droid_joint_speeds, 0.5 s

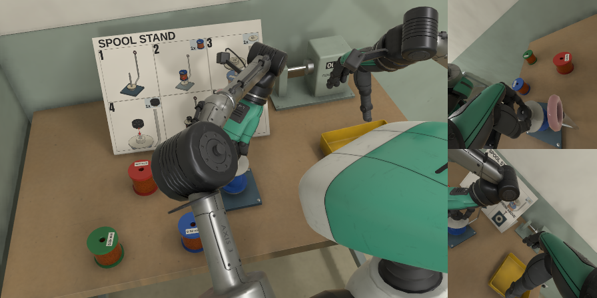R joints 113 48 -46 120 79 -116 61, 471 -160 251, 0 0 -100, 100 0 0, 96, tips 15 -12 123, 21 106 124, 4 106 125, -13 107 122, -28 104 102. L joints 146 2 -125 68 128 -115 164, 540 72 130, 0 -1 -100, 44 -90 1, 15, tips 14 -25 124, 15 -66 125, 6 -45 63, -10 -43 56, -22 -42 51. Torso joints 105. Base. Camera -39 310 795, 65 -25 -72, -40 -91 -5

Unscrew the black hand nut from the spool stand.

[0.00, 0.00, 0.00, 0.00, 0.00, 0.00, 0.00, 0.00, 0.000, 0.000, 0.000, 0.000, 0.000, 0.000, 0.000, 0.000, 0.000, 0.000, 0.000, 0.000, 0.000, 0.000, 0.000, 0.00, 0.00, 0.00, 0.01, 0.00, 0.01, 0.01, 1.00, 0.000, 0.000, 0.000, 0.000, 0.000, 0.000, 0.000, 0.000, 0.000, 0.000, 0.000, 0.000, 0.000, 0.000, 0.000, -0.001, 0.000, 0.000, 0.000]
